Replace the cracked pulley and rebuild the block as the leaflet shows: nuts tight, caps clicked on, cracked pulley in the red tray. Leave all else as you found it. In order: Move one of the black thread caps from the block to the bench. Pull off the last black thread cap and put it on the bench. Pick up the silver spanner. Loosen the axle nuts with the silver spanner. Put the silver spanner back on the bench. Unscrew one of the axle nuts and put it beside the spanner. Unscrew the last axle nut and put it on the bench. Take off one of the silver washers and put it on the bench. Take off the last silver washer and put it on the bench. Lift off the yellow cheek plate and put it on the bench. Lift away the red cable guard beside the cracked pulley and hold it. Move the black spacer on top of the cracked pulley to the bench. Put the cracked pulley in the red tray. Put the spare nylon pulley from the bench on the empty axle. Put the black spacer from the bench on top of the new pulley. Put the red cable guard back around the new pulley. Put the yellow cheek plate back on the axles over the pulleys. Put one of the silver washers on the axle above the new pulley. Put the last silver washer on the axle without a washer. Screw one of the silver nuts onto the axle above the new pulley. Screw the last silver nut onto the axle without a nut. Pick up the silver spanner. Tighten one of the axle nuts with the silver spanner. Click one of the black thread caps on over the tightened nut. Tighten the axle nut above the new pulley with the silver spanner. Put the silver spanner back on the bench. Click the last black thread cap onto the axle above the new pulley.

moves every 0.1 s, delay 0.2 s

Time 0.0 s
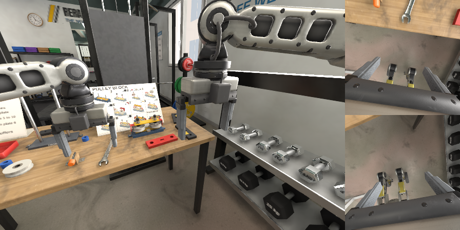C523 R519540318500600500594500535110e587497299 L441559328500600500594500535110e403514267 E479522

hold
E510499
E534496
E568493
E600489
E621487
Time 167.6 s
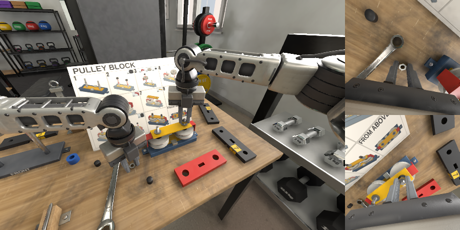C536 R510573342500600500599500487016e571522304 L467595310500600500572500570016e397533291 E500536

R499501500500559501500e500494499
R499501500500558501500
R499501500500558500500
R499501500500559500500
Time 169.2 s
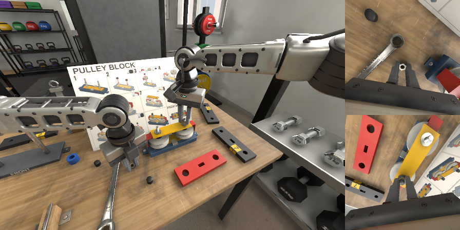C536 R510573342500600500414500550016e570512302 L467594310500600500572500570016e397533291 E500536

R500501501500558500500e496489497
R500501501500558500500
R500501501500555500500
R500501501500535500500
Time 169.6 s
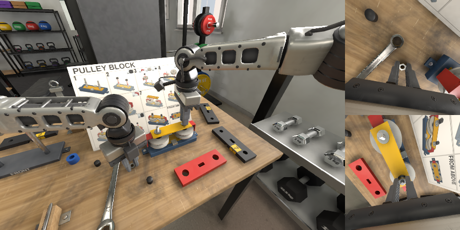C536 R510573342500600500495500600016e568508300 L467594310500600500572500570016e398533291 E500536

R500501500500508500510
R500501500500478500500
R500501500500454500500
R500499501500444500500
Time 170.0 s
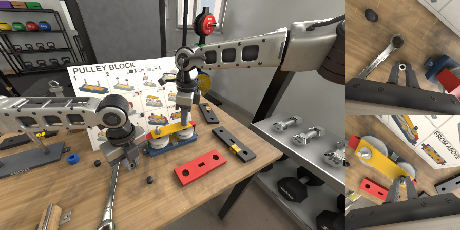C536 R510573342500600500519500598027e568506300 L467595310500600500572500570016e398533291 E500536

R500499501500442500500
R500500500501442500500
R500500500501442500500
R500500499500442500500
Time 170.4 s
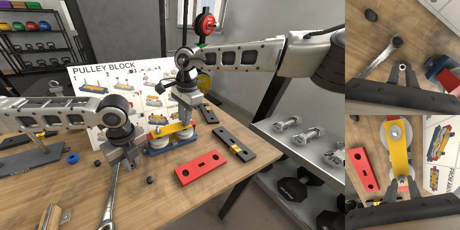C536 R510573342500600500432500573026e569511301 L467595310500600500572500570016e398533291 E500536

R500500500500442500500
R500500500500442500500
R500500500500442500500e500503501
R500500500500442500500
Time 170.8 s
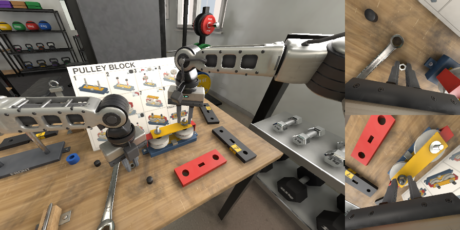C536 R510573342500600500400500506026e570514302 L467595310500600500572500570016e397533291 E500536

R500500500500442500500
R500500500500443500500
R500500500500443500500
R500500500500442500500
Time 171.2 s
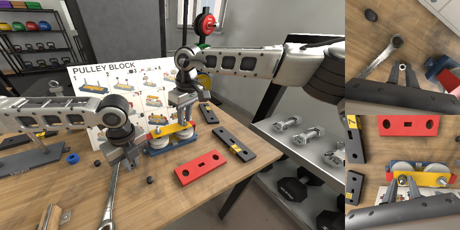C536 R510573342500600500431500427026e570516303 L467595310500600500572500570016e398533291 E500536

R500500500500442500500
R500500500500442500500
R500500500500442500500
R500500500500442500500e501502500
